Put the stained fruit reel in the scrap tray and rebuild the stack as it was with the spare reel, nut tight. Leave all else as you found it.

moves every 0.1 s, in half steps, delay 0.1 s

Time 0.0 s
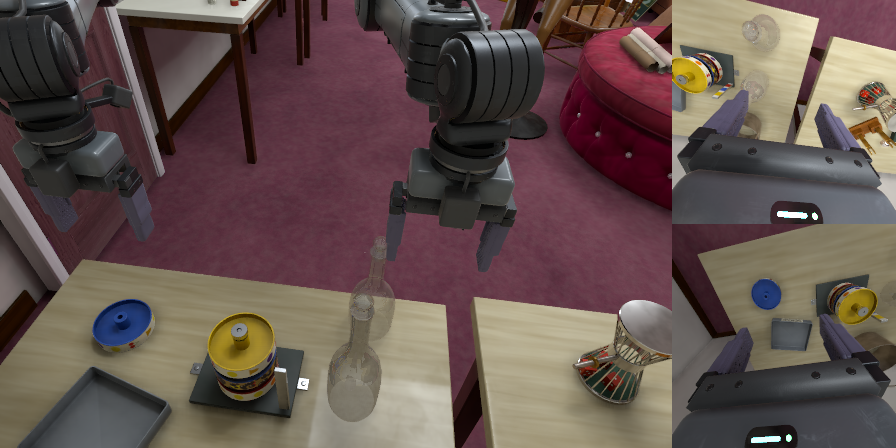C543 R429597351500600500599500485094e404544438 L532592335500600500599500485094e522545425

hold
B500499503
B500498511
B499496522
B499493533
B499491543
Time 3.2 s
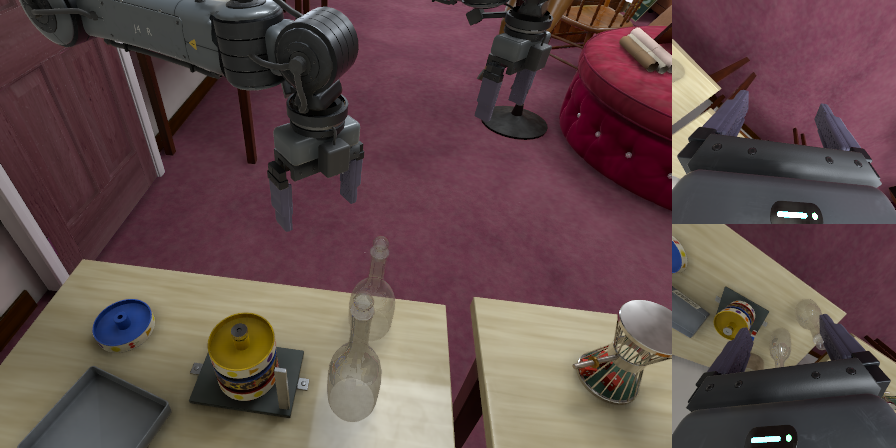C543 R496598361500600500585500553094e415544403 L578592427500600500578500563094e506545481

R470524465500596500466
R469524463500602500500
R469524463500602500500
R469524463498604501500
R471524462498604501500
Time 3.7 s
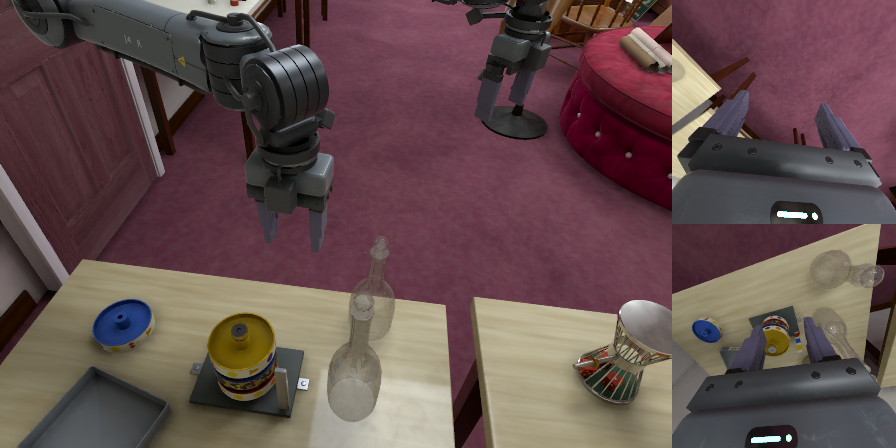C543 R488604352500600501594500466054e414544402 L578592427500600500578500563094e506545481

R469524463500604500500
R469524463500604500500
R469526463498604501500
R469524463498604501500
R469524463500602500500
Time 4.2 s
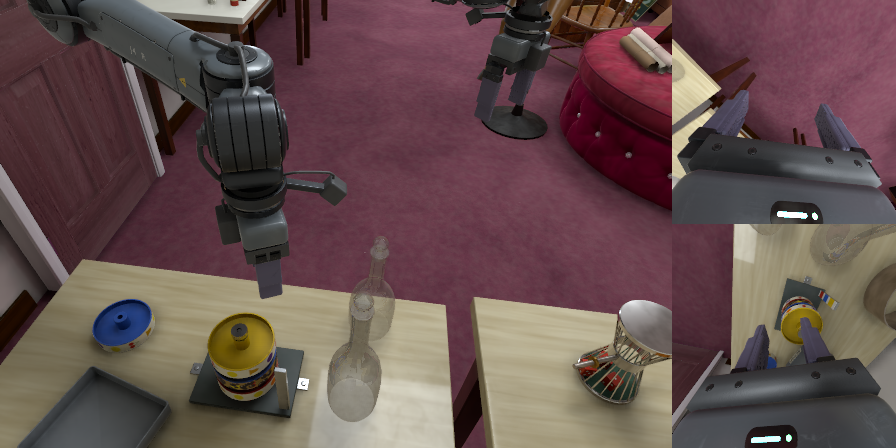C543 R479611341500600500520500402046e419543402 L578592427500600500578500563094e506545481

R470524465500598500500e525490494
R472522468498592501500e509494491
R477520475498568501500e506496491
R487518485500544500500e503498493
R495512493500522500500e500500497
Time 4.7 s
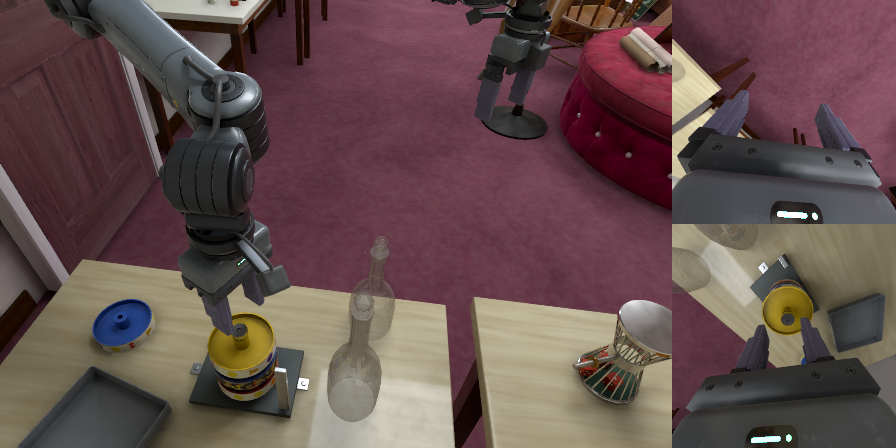C543 R471618332500600500438500422046e425540400 L578592427500600500578500563094e505545481

R498506497
R500502500
hold
R501500502500500500500
hold
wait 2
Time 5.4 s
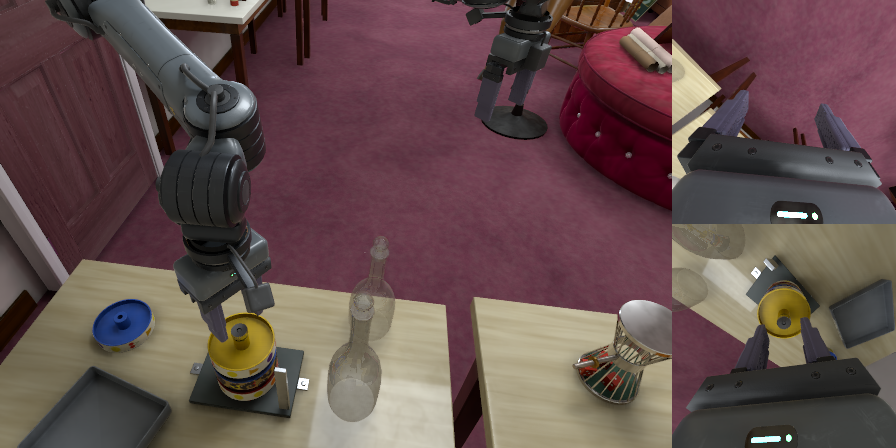C543 R470620332500600500430500428046e426540400 L578592427500600500578500563094e506545481

Re490504500
Re476508497
Re469512498
Re469510498
Re470508496
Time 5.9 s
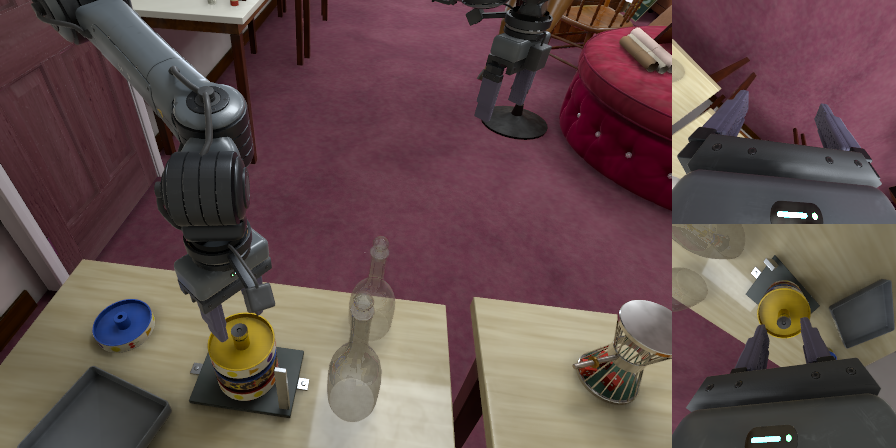C543 R470620331500600500430500428046e421541399 L578592427500600500578500563094e506545481

Re473508497
R499500498500502500500
R500502500500514500500
R503506500500530500500
R501510502500554500500e515496504
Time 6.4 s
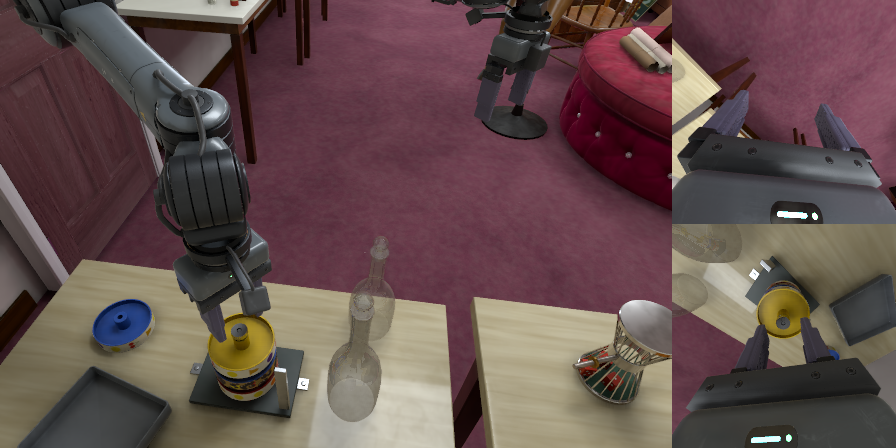C543 R470620331500600500425500434046e417543399 L578592427500600500578500563094e506545481

R500514500499574498500e523494505
R500516500500570500500e528490505
R501516502500554500500e531488502
R500522500500530500500
R501524502500512500460
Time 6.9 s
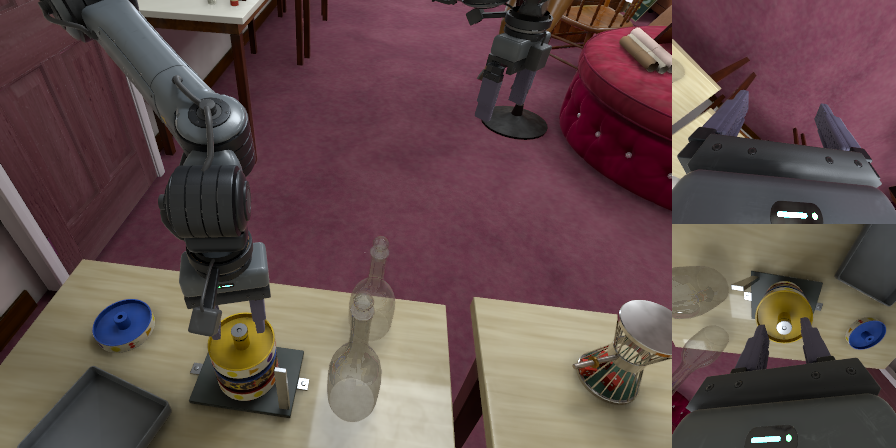C543 R470624332500600500401500484046e423541400 L578592427500600500578500563094e506545481

R500518500500504500460
R500508500500500500460
hold
R499500498498498501466
hold
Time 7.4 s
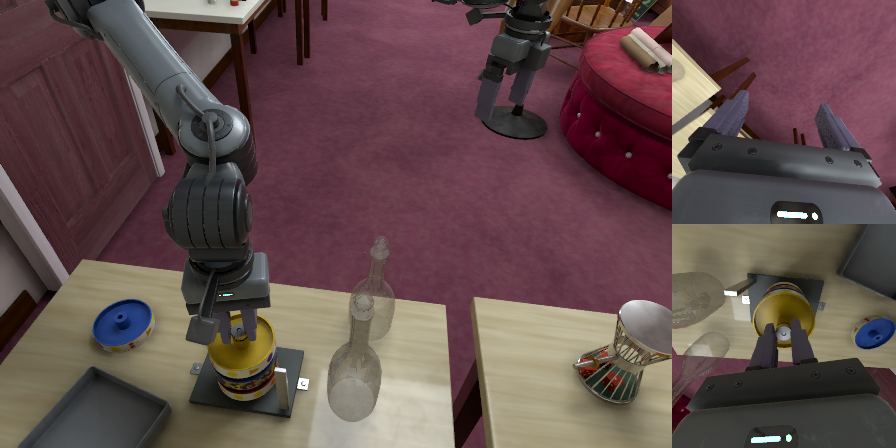C543 R470628332500600500401500487022e426540399 L578592427500600500578500563094e506545481

R500500500500500500500
hold
hold
R500500500500454500500e499502498
R500500500500408500500e490504500
R500500500500392500500
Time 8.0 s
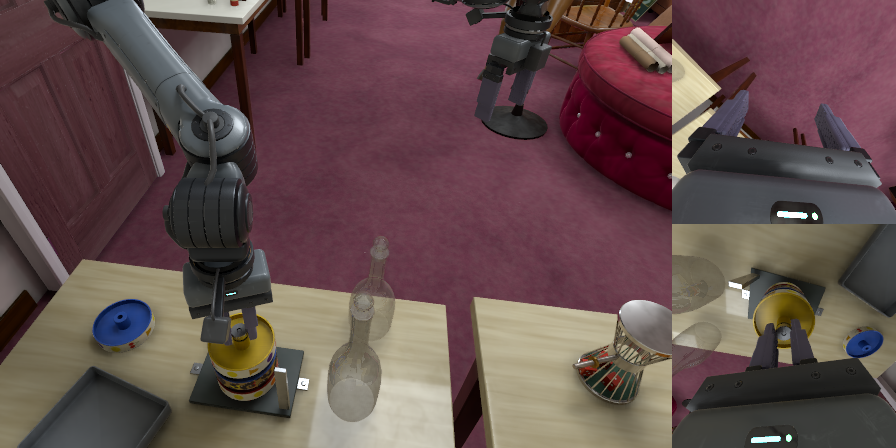C543 R470628332500600500407500463022e426540399 L578592427500600500578500563094e506545481

R500500500500392500500
R500500500500392500500
R500500500500392500500
R500500500500390500500
R500500500500392500500
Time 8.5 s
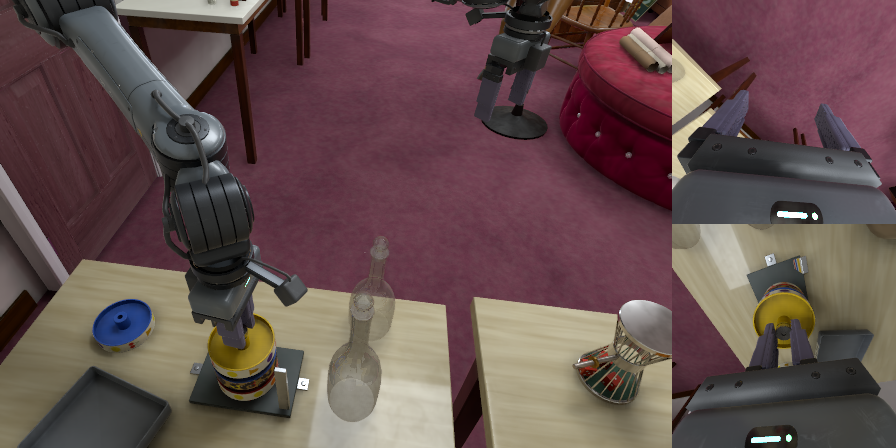C543 R470627332500600500485500401022e417542397 L578592427500600500578500563094e506545481

R500500500500392500500e469504478
R500500500500392500500
R500500500500392500500
R500498500500392500500
R500498500500392500500
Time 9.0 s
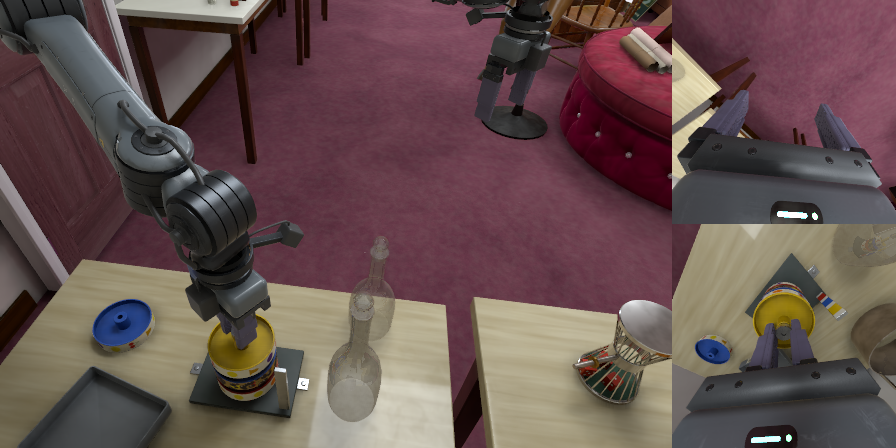C543 R470627332500600500578500437022e410543392 L578592427500600500578500563094e506545481

R500498500500392500500e486488459
R500498500500392500500
R500498500500392500500
R500498500500392500500
R500498500500392500500
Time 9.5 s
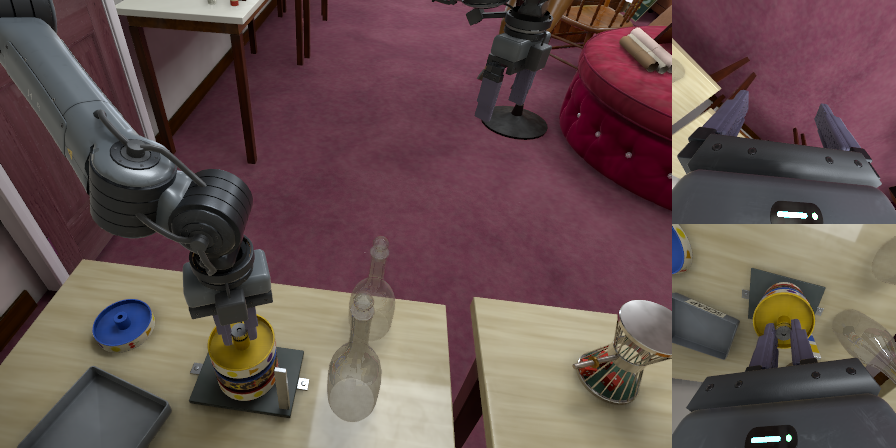C543 R470627332500600500593500537022e406540381 L578592427500600500578500563094e506545481

R500498500500394500500
R500498500500394500500
R500498500500392500500
R500498500500392500500
R500498500500392500500
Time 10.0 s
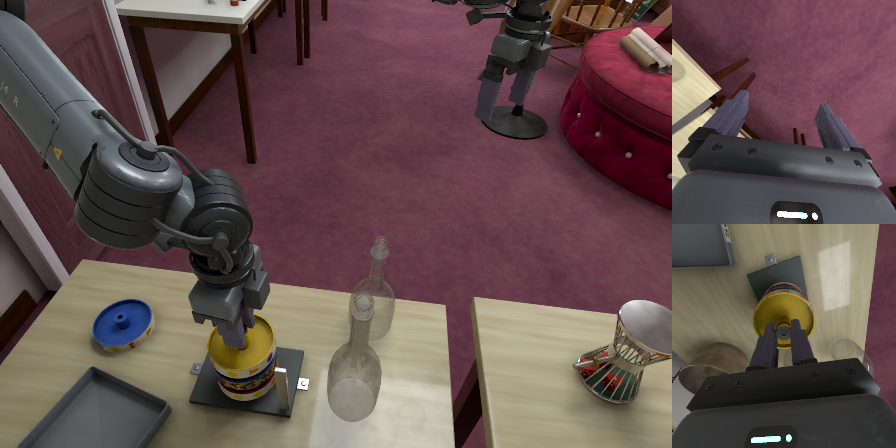C543 R470627332500600500515500599022e406533369 L578592427500600500578500563094e506545481

R500498500500392500500
R500498500500394500500
R500498500500394500500
R500498500500392500500
R500498500500400500500
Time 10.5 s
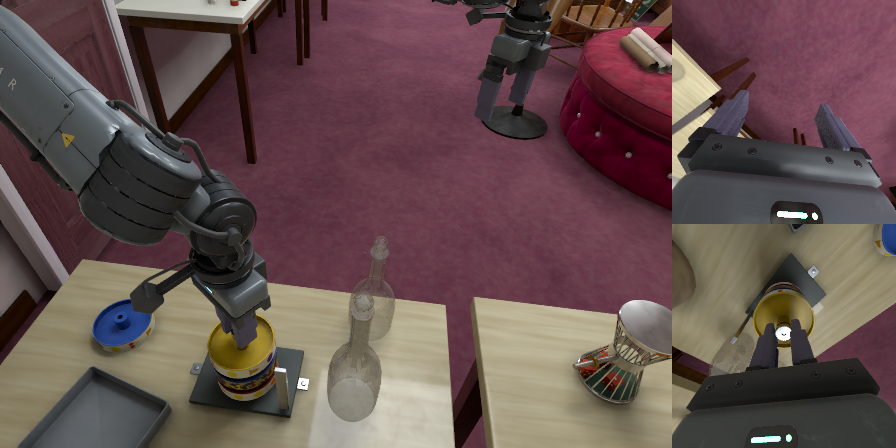C543 R470627332500600500422500563022e407527360 L578592427500600500578500563094e506545481

R500498500500438500500
hold
hold
hold
R500498500500502500510
R500498500500512500509
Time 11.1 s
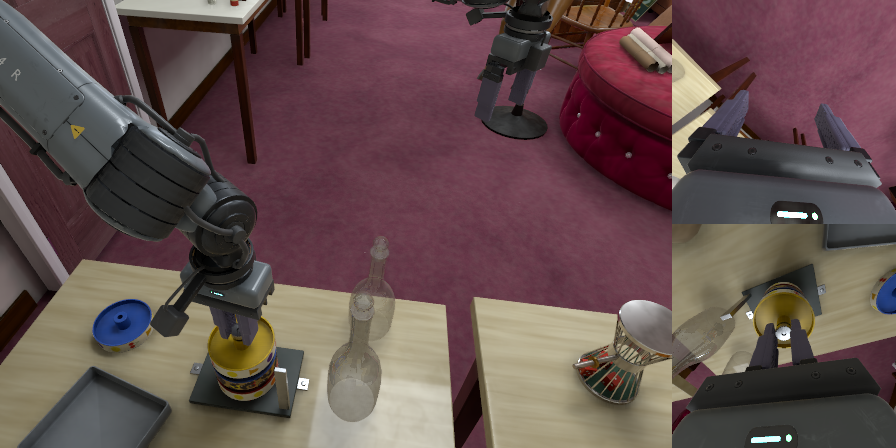C543 R470627332500600500405500530022e408524357 L578592427500600500578500563094e506545481

R500498500500550500500
R500498500500588500500
R500498500500604500500
R500502500500608500500
R500502500500608500500
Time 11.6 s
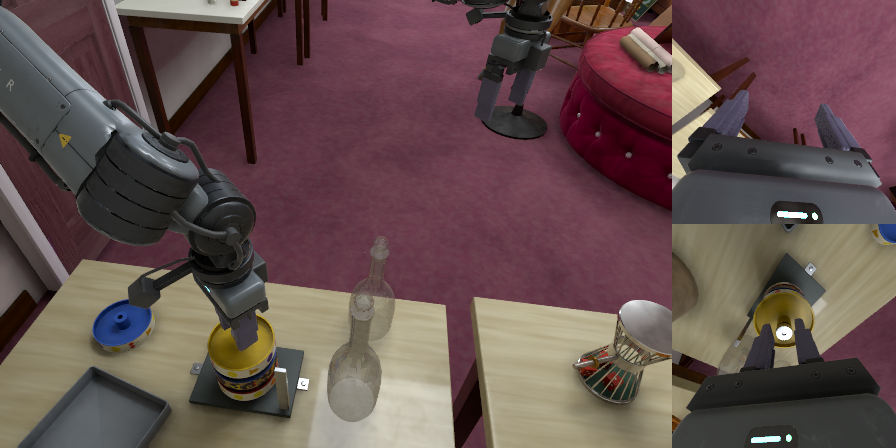C543 R470627332500600500444500583031e407527360 L578592427500600500578500563094e506545481

R500500500500608500500
R500500500500608500500
R500502500500608500500
R500502500498606501500
R500500500498606501500
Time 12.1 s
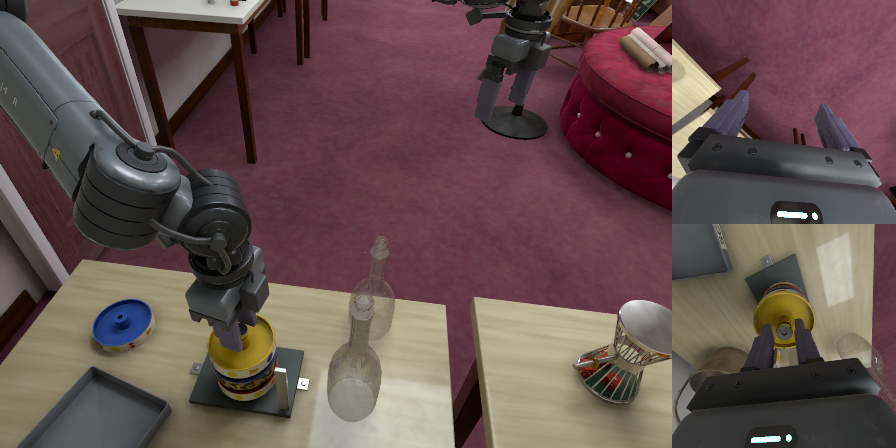C543 R470627331500600500544500590031e406534369 L578592427500600500578500563094e506545481

R501500502500608500500
R500500500500608500500
R500500500500606500500
R500500500500606500500
R500500500498608501500
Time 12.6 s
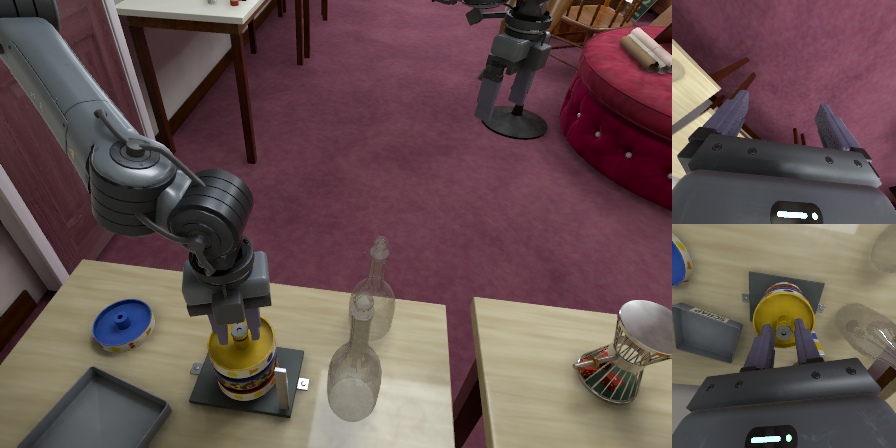C543 R470627332500600501600500507031e407540382 L578592427500600500578500563094e506545481

R500500500498606501500
R501500502497606500500
R500500500497606500500e511506526
R500502500500606500500
R500500497500606500500
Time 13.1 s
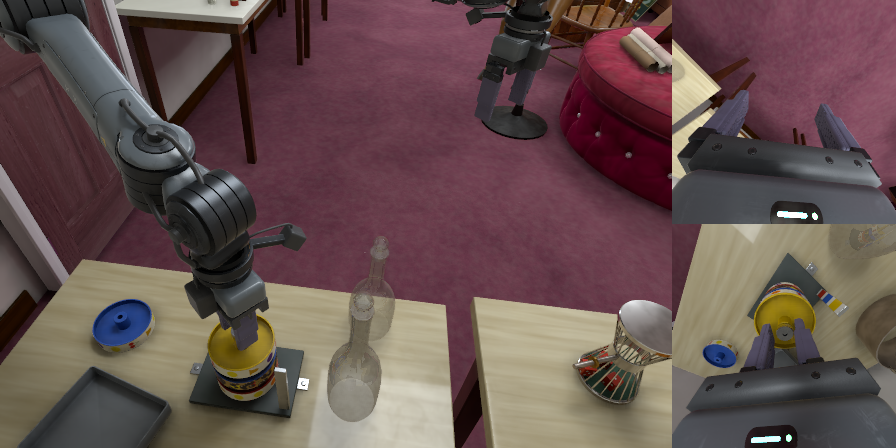C543 R470627332500600500557500418031e410543392 L578592427500600500578500563094e506545481

R502500499498606501500
R500500500498606501500
R500500500498608501500e526496513
R500500500500608500500
R502500499500606500500
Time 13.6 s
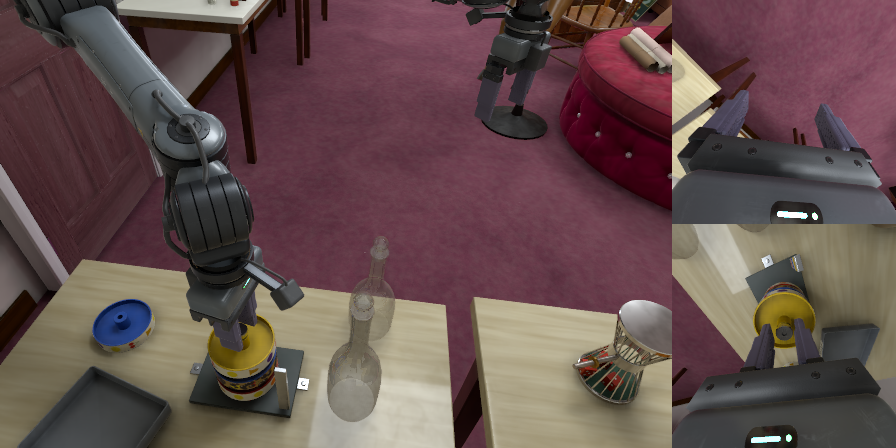C543 R470628332500600500457500410031e417542398 L578592427500600500578500563094e506545481

R502500499498606501500e538488505
R500500500500606503500e531490502
R498500501501598502482e517492500
R500500500500558500500
R499500498498510501500
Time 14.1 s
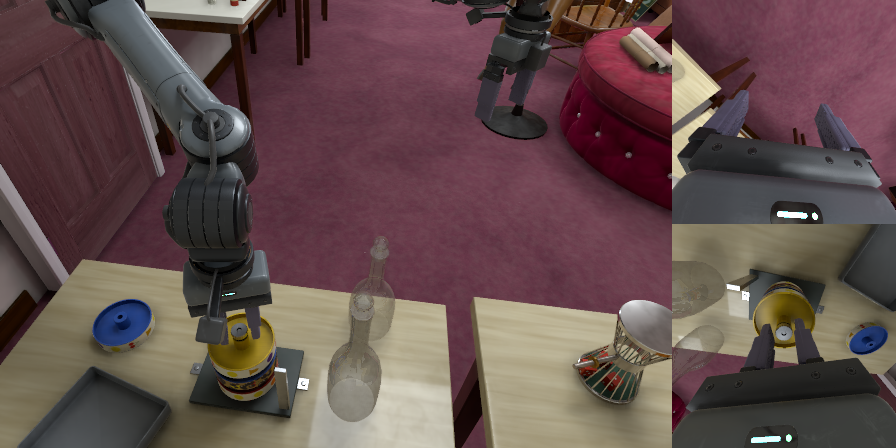C543 R470628332500600500401500483031e426540399 L578592427500600500578500563094e506545481

R500500500500454500500e497502500
R500500500500410500500
R500500500500394500500
R500500500500392500500
R500500500500392500500
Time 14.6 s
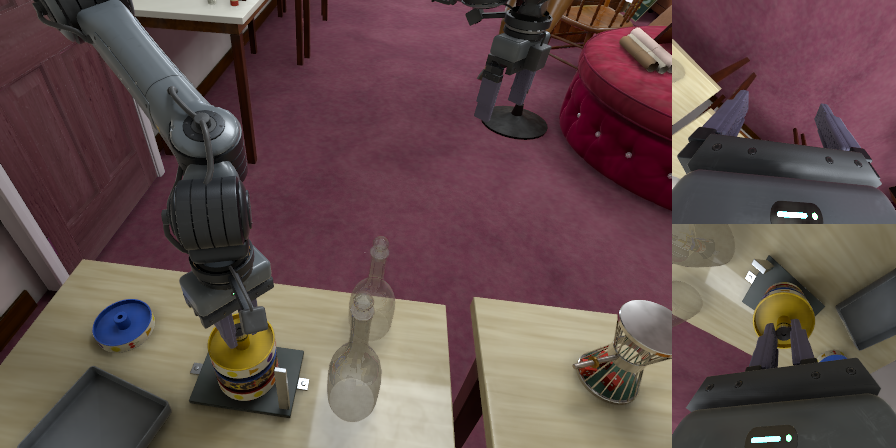C543 R470627332500600500431500428022e422541399 L578592427500600500578500563094e506545481

R500500500500392500500
R500500500500392500500
R500500500500390500500
R500500500500390500500
R500500500500392500500
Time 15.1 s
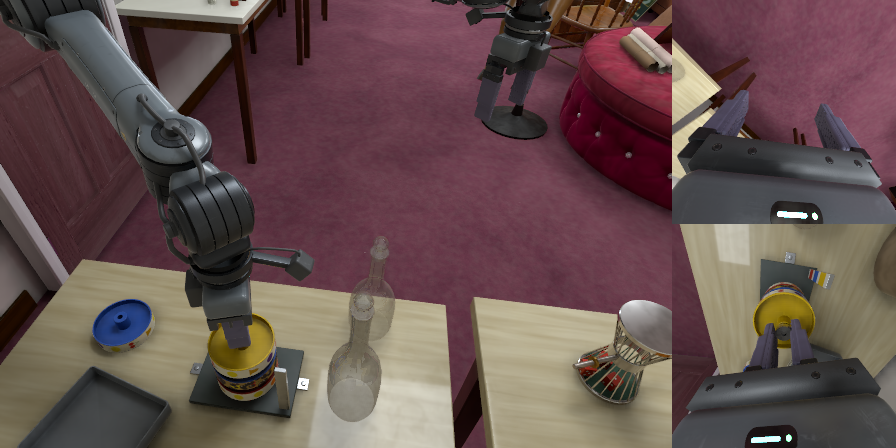C543 R470627332500600500528500404022e414543396 L578592427500600500578500563094e506545481

R500500500500392500500e475498471
R500500500500392500500
R500498500500392500500
R500498500500392500500
R500498500500392500500
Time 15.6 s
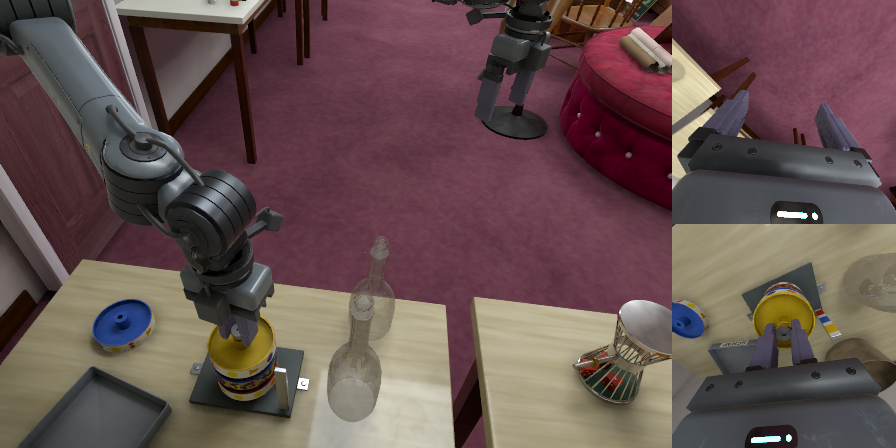C543 R470627332500600500597500475022e408542388 L578592427500600500578500563094e506545481

R500498500500392500500e488482452
R500498500500392500500
R500498500500392500500
R500498500500394500500
R500498500500394500500
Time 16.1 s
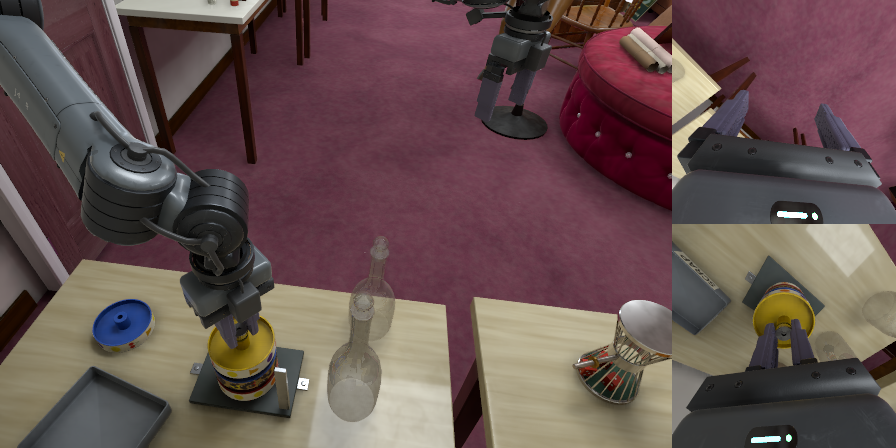C543 R470627332500600500570500571022e406537376 L578592427500600500578500563094e506545481

R500498500500392500500
R500496500500392500500
R500496500500392500500
R500494500500392500500
R500494500500394500500
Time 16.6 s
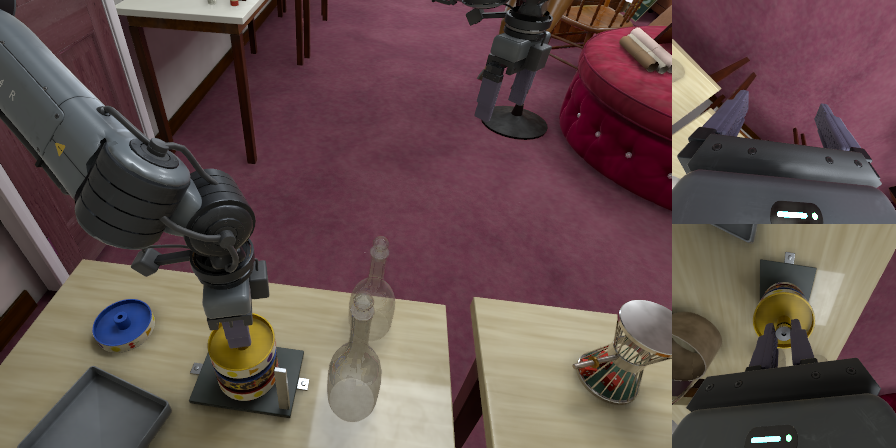C543 R470627332500600500473500596022e406531365 L578592427500600500578500563094e506545481

R500492500500394500500
R500492500500392500500
R500492500500400500500
R500492500500438500500
hold
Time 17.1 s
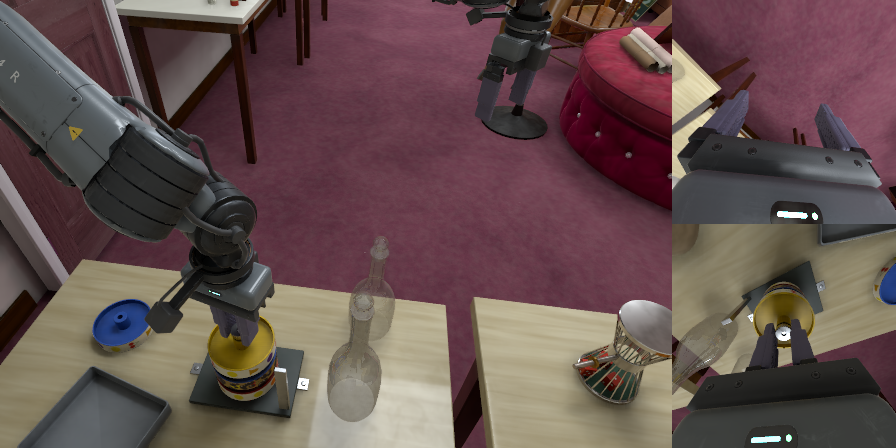C543 R470627332500600500406500533022e408524357 L578592427500600500578500563094e506545481

hold
hold
R500492500500504500510
R500492500500512500508
R500492500500550500500
R500492500500590500500
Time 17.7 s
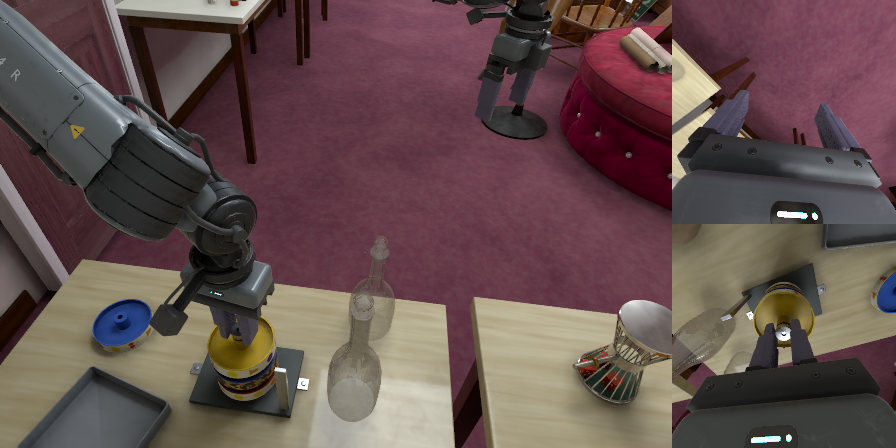C543 R470627332500600500405500533022e408524357 L578592427500600500578500563094e506545481

R500496500500608500500
R500502500500610500500
R503502500500610500500
R502500499500608500500
R500500500500608500500
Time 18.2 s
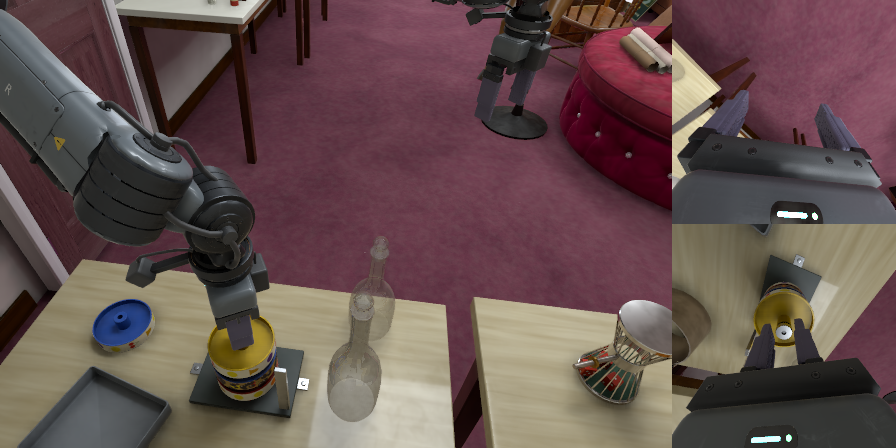C543 R470626332500600500473500596030e406530363 L578592427500600500578500563094e506545481

R500502500500608500500
R500502500500608500500
R500500500500608500500
R498500501500606500500
R500500500498606501500
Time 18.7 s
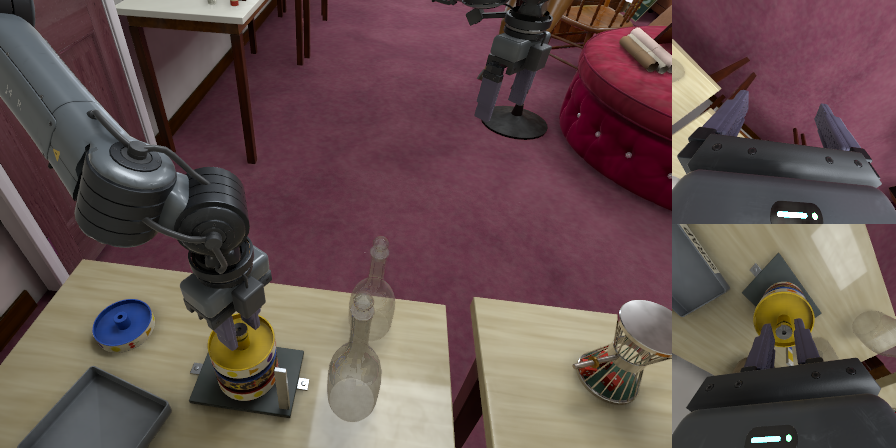C543 R470627332500600500570499572030e406536374 L578592427500600500578500563094e506545481

R500500500498606501500
R501500502500606500500
R500502500500608500500
R500500500498606501500
R500500500498606501500
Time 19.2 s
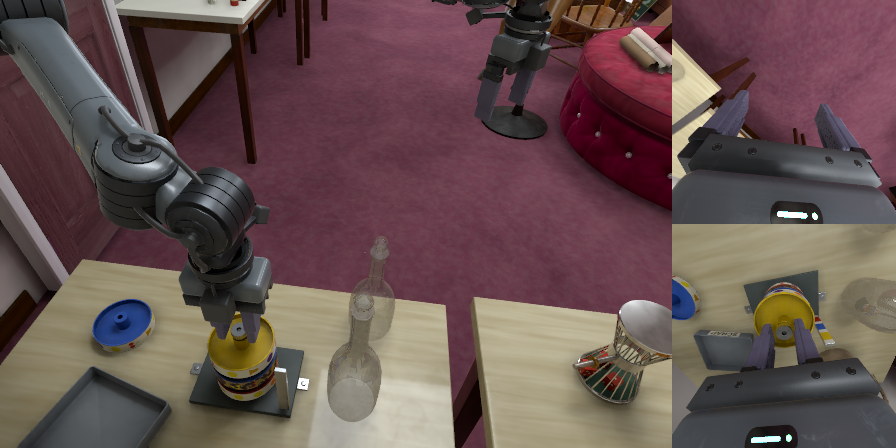C543 R470627332500600501597500476030e408542387 L578592427500600500578500563094e506545481

R502500499497606500500
R500502500497606500500
R500500500500608500500e518500519
R500500500500608500500
R500500497498606501500
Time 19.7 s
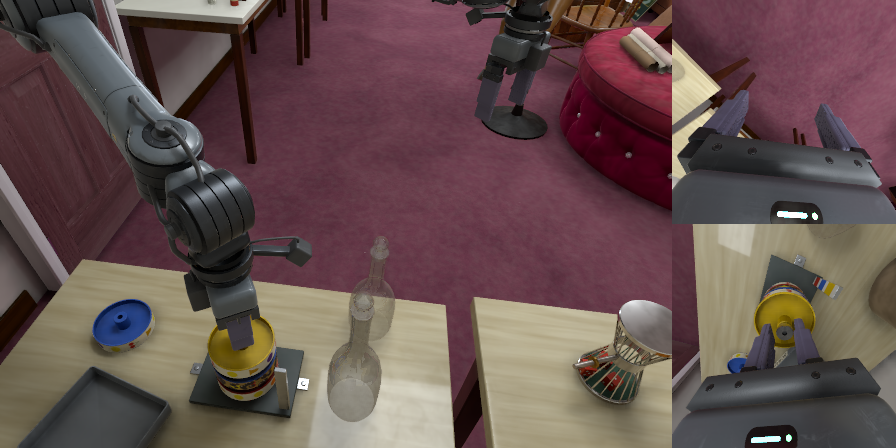C543 R470627332500600501528500404030e412543395 L578592427500600500578500563094e506545481

R501500502500606500500
R502500499500606500500
R500500497498606501500e533490506
R500500500500606503500
R498500501501606502500e532490504
